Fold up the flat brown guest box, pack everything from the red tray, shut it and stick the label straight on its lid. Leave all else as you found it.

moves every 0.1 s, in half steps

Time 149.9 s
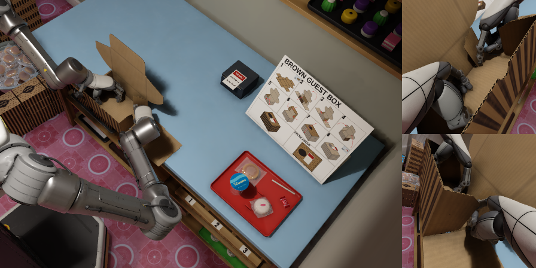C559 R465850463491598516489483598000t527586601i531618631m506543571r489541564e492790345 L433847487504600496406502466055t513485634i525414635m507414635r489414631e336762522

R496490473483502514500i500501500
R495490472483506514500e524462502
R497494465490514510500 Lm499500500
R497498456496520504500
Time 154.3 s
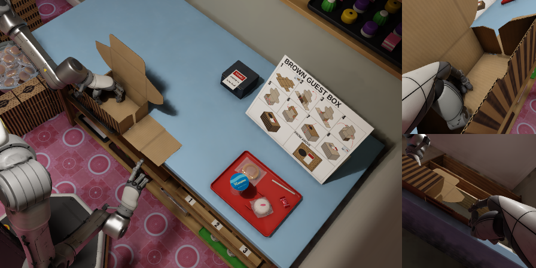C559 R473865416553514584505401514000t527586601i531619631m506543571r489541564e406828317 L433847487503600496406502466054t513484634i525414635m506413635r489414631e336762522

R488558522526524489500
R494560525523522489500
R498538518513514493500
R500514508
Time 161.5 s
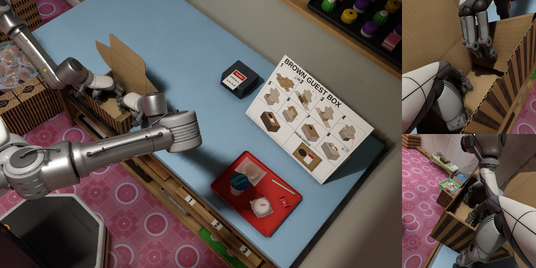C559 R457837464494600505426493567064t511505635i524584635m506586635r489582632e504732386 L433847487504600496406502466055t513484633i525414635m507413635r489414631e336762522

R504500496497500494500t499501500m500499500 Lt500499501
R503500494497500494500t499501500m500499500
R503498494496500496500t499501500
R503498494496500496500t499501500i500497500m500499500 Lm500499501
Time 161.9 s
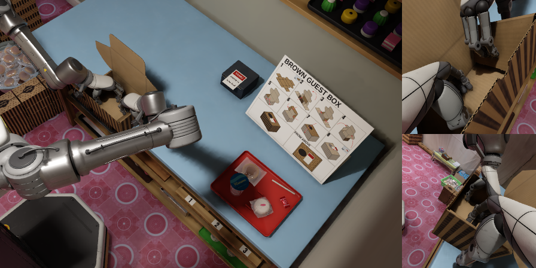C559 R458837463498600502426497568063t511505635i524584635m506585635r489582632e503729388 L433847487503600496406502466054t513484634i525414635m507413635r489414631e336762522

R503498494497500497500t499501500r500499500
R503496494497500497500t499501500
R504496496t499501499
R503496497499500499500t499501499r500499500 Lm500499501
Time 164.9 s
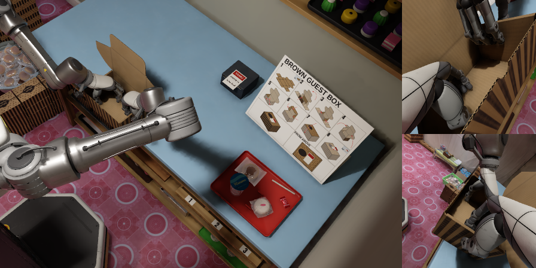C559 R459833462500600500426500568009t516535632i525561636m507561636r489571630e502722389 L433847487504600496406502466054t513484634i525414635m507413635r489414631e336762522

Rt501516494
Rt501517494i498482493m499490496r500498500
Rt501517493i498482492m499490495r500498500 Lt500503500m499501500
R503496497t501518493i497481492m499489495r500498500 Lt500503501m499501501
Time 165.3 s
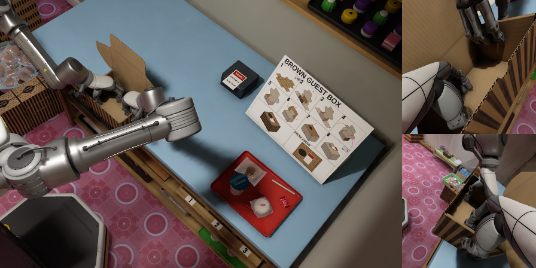C559 R459833462500600500426500568009t516536632i526560636m507561636r489569630e502722389 L433847487504600496406502466054t513484634i525414635m507413635r489414631e336762522

R502494496t501519493r500498500
Rt501521492i494481491r500498500
Rt502521492i494481491r500498500
Rt501520492r500498500
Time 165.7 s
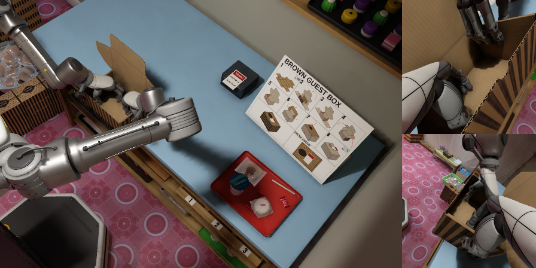C559 R459833462500600500426500568006t516537632i520559635m507559635r489566630e502722389 L433847487504600496406502466054t513484634i525414635m506414636r489414631e336762522

Rt501520492r500498500
Rt502523491i502481493m499489496r500498499
Rt501522492r500498499
R500498500t501521492r500498500 Lt500498500i500503500m500504500r500503500
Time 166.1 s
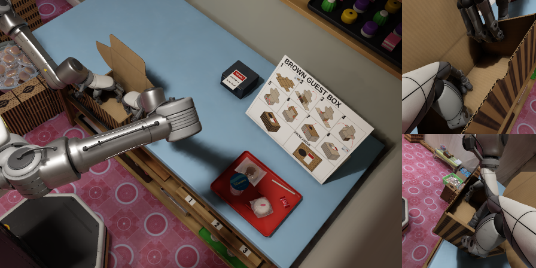C559 R460833461500600500426500568001t517538632i520555635m506556635r489564630e502722389 L433847487504600496406502466054t513484634i525414635m506414636r489414631e336762522

R500502500t500517493i502484494m500492496r500500501 Lt501494500i500506500m500507500r500507500
R500506500t499512496i502488496m500494497 Lt502491500i500509500m500511500r500510500
R501508499t498508497i500492497m500495498 Lt502489500i500511500m500512500
R500512497t498505498i496496498m500497499 Lt502489500i500505500m500505500r500505500
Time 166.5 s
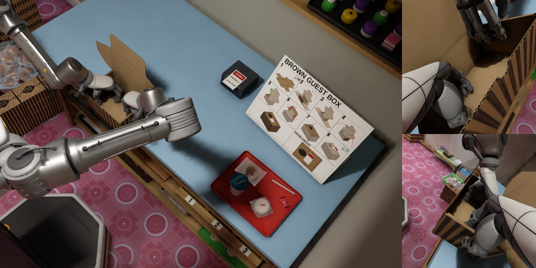C559 R459833462501600500426500568002t516537632i526554636m506555635r489564631e502722389 L432847487504600496406502466043t513482635i525423635m506423636r489423631e336762522

R501516499t498503499m500498499 Lt501493500i500504500m500504500r500504500
R501518499t498502500i499497499 Lt501493499
R503518497t498507498i499496499 Lt501492499
R503514497t499510497i498495498 L500508500m500502500
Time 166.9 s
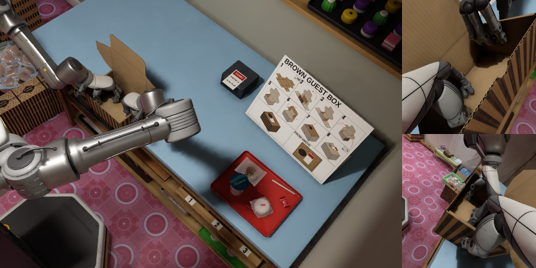C559 R459836462501600500426501568003t516536633i526555636m507555635r489564631e502724390 L432847487503600496406501466039t513481635i525427635m506426635r489427631e336762522

Rt499509498i498494498m500497499 L497496500
R500508497t498508498 L499472499t501492500e500480506
Rt498508498i499493498 L501438499t500495499i500503499m500502499e501452513
Rt498507498 L500412500t501486496i499509498m500505498e501432516
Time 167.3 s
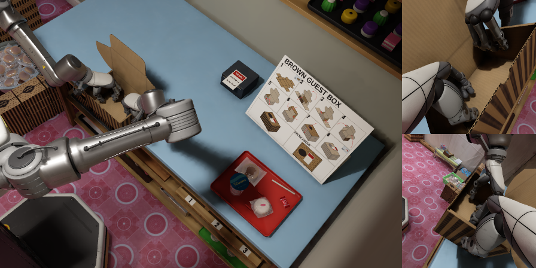C559 R460836462500600500426501568002t516537633i525555636m507555635r489564631e502725389 L433841487504600496406502466028t515472634i525428635m506428635r489427631e336757523

Rt498506498i499494498 L500400497t500499500i500499500m500501500e501422516
Rt498504499i498496498 L487402501496496498500i501497501m500498501
Rt498503499m499498499 L463412510487490493500
Rt498503499i499497499 L447420520481486488500
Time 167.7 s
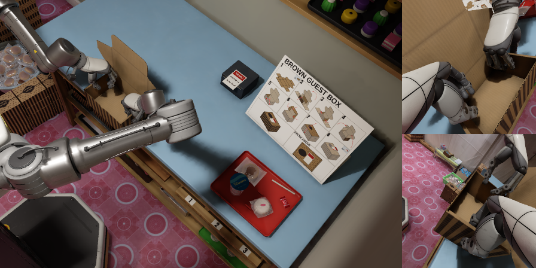C559 R460836462500600500426500568003t516534633i524553635m507554634r489564631e502725389 L429821488507599492407504462026t515470634i525428635m506428635r489427631e329743526

R500504500t498505499 L444424528478484485500
R500502500t499508498 L449424537475482485500
Rt499509498e498508504 L458426546475482485500e404444486
Rt499508498 L466430557475484485500e416442481
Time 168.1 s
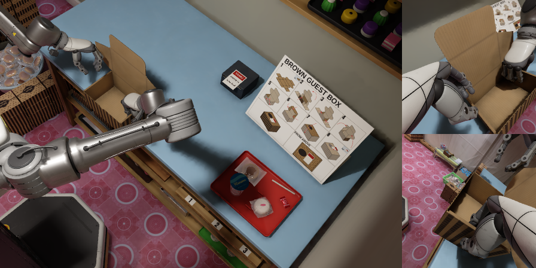C559 R459836462501600500426501568003t516534633i525553635m506554634r489564631e502725389 L419804495520595477413506450027t515471634i525428635m506427635r489427631e307733524

Rt499510498i499495499m500497500 L476434564473484487500e431444480
Rt499509498 L481442570473482487500
R500502497t499508498i499495498 L487450573473482487500
Rt499506499i499496499 L491460575475482485500
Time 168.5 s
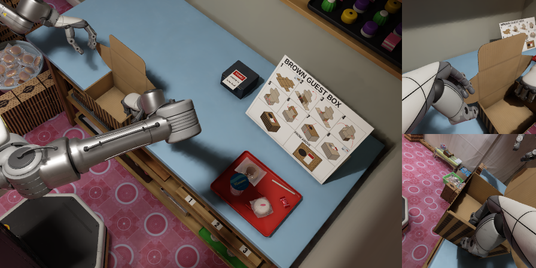C559 R460836462501600500426501568002t516535633i525554635m506554635r489564631e502725389 L415792510533587462421503439027t515471634i525428635m506427635r489427631e294723520

Rt498504499 L495468576475482485500
Rt498503499i499497499 L497478575476482484500
Rt498502499r500501500 L498484574478482482500
Rt498501499m500498499 L497492558483484485500
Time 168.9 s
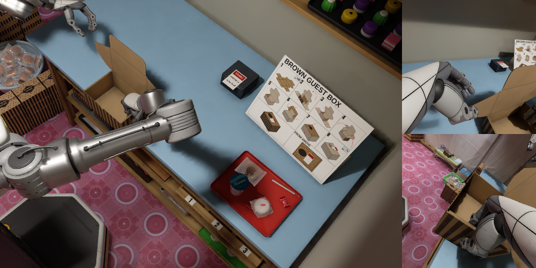C559 R460836462501600500426501568003t516534633i525553635m506554635r489564631e502725389 L415786526548574453429500429027t515471634i525428635m506427635r489427631e290721518

Rt499501499 L499496528
Rt499504499 L500498506
Rt499507499i499497499m500498499
Rt499510498i499496499
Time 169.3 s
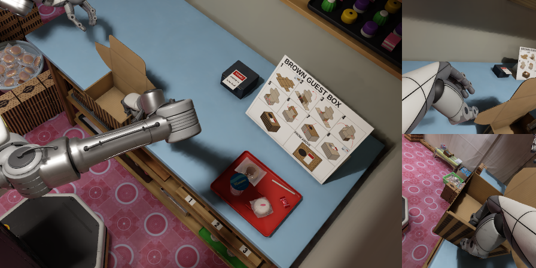C559 R460836462501600500426501568003t516534633i525553635m506553635r489565631e502725389 L415785530552571452432500427027t515471634i525428635m506427635r489427631e289721518

Rt499509498
Rt499506498
R500502497t499505499i500497499 L503498494
Rt499504499i500498499r500501500
Rt499504499
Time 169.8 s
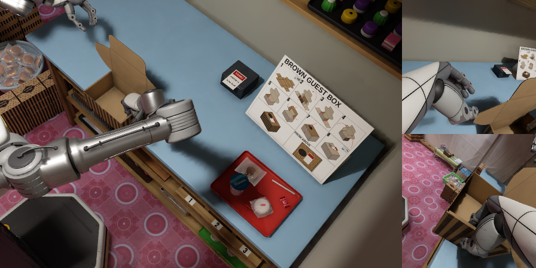C559 R460836462501600500426501568003t516534633i526553635m506554635r489565631e502725389 L415785530552571452432500427027t515471634i525428635m506427635r489427631e290722518

Rt499503499
Rt499504499
Rt499506498i499497499
Rt499507498i499496499 B503493500
Rt500508498 B509481500
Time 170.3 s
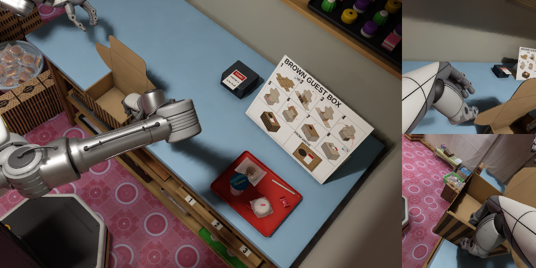C559 R461836461501600499426501568003t516534633i526553635m506554635r489565631e503725389 L416785530552571452432500426027t515471634i525428635m506427635r489427631e291722518

Rt500508498 B515467501
Rt499506499 B520457501
Rt499504499i499498499r500501500 B522450501
Rt499502500 B523448501
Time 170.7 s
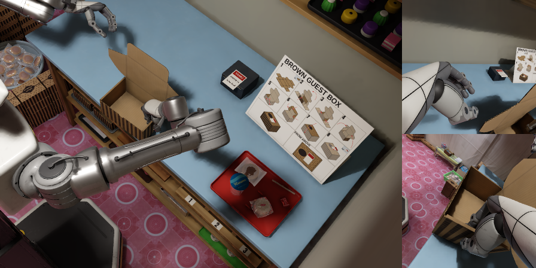C559 R482836455500600500426500567003t516533634i525551635m506554635r489566631e521725383 L438785523552571452432500426027t515471634i525428635m506427635r489427631e309722512

Rt499501500 B522452501
Rt500502500m500499500r500501501 B518461501
Rt500502499i500501500 B512472500
B506486500
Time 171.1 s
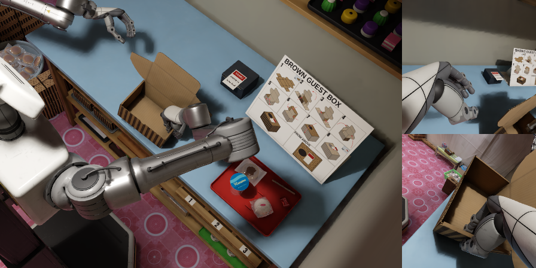C559 R497837450500600500426500567004t515530634i524549634m506553635r489567632e539725378 L453785518552571453433500426027t515471634i525428635m506427635r489427631e325722506

Rt500502499r500499500 L490498498
hold
Rt500504499i501503501m500499499
Rt501506499i501502501r500499500
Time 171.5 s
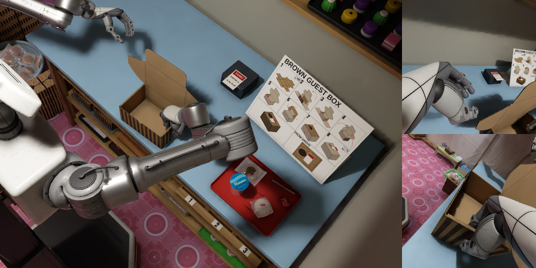C559 R496837450501600500426501567004t515530634i524549634m506552634r489566631e540725378 L452785518552571452433500426027t515471634i525428635m506427635r489427631e326722505

Rt501507499
Rt501507499i501502501m500498500
Rt501505499r500499500
Rt500503500m500498500
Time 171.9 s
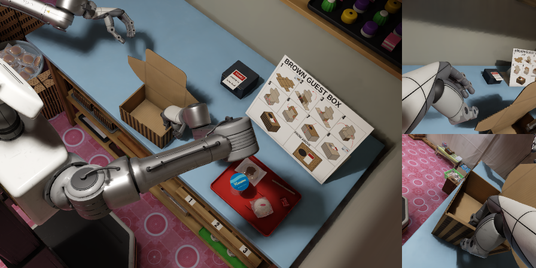C559 R497836450501600500426501567003t516533634i525552635m507553635r489565631e540725378 L452785518552571452433500426027t515471634i525428635m506427635r489427631e326722505

Rt500502500
R500498497t500502500m500499500
Rt500501500
Rm500500499
Rt500500499i500501500m500501499r500501500
Rt500499500m500501500r500502500
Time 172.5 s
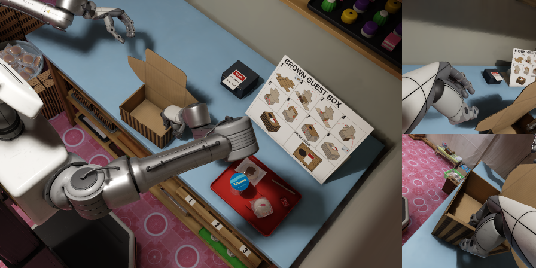C559 R497836450501600500426501567005t515531634i525551635m507554635r489565631e540725378 L452785518552571452433500426027t515471634i525428635m506427635r489427631e326722505

Ri500503501m500502501
Rt500498499i501505501m500503500r500503500
Rt499495500i500506500m500507500r500506500
Rt499492500i501515502m500512500r500509500
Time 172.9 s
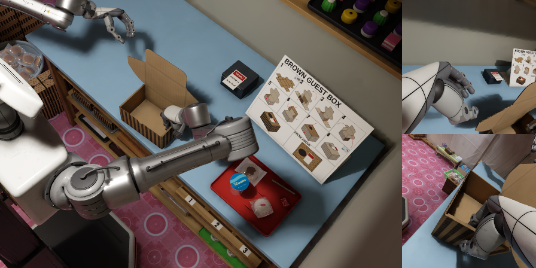C559 R497836450501600500426501567010t515528634i525553635m507557635r489569631e540725378 L452785518552571452433500426027t515471634i525428635m506427635r489427631e326722505

Rt498490501i500515500m500513500r500510500
Rt498490500i500520500m500512499r500510500
Ri500515499m500513500r500507500
Rt500497500i500510500r500503500
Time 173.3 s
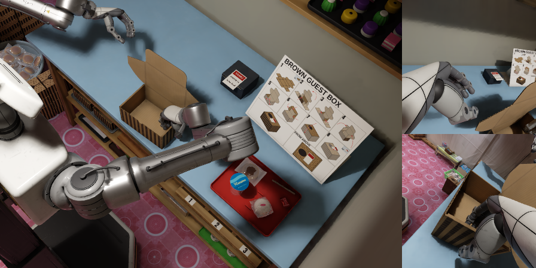C559 R497836450501600500426501567041t513517634i525575635m507574635r489581632e540725378 L452785518552571452433500426027t515471634i525428635m506427635r489427631e326722505

hold
Rt500502500m500501500r500498500
Rt500503500r500497500
hold
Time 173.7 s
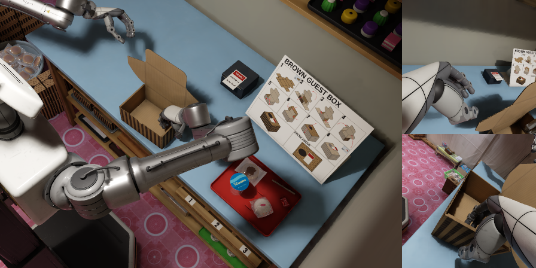C559 R497836450501600500426501567044t513518634i525579636m507579635r489580632e540725378 L452785518552571452433500426027t515471634i525428635m506427635r489427631e326722505

Rt500503500
R500496497t500503500
R506472495501492501500t501503500
R513442488504484504500
R516426485508486512500t500502500
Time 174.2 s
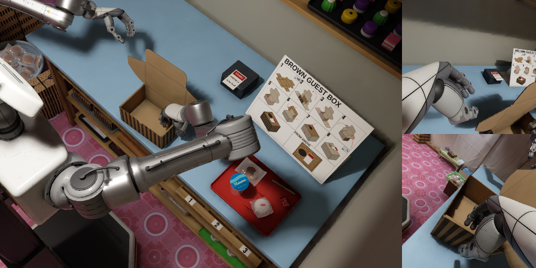C559 R498831449499600501422499563041t514522634i525579636m507579635r489579632e540721376 L452786518552571452433500426027t515471634i525428635m506427635r489427631e326722505

R516430482512494522500
R523456475513498529500
R529488467513500532500
R523512475509502524500
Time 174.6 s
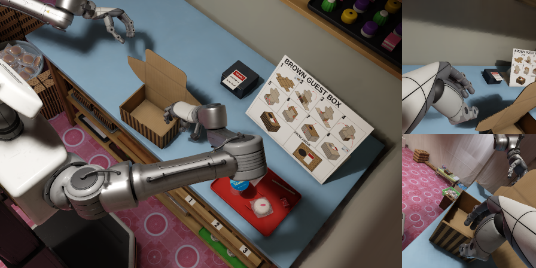C559 R502821445481598510422479560039t514523634i525579636m507579635r489579632e545724361 L452785518552571452433500426027t515471634i525428635m506427635r489427631e326722505

R510524488
R499524496
R497518500
R499512499500500500500
